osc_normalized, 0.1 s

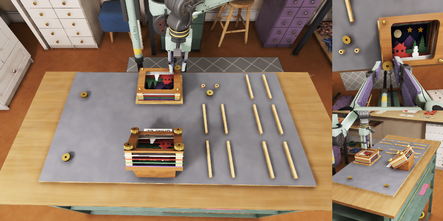R 474 -9 957, 0 0 -100, -32 -95 0, 32. Base. Camera 997 -160 1508, -52 10 -85, 22 98 -2

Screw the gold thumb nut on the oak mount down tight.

[0.000, 0.000, 0.000, 0.000, 0.000, 0.337, 0.47, 0.000, 0.000, 0.000]
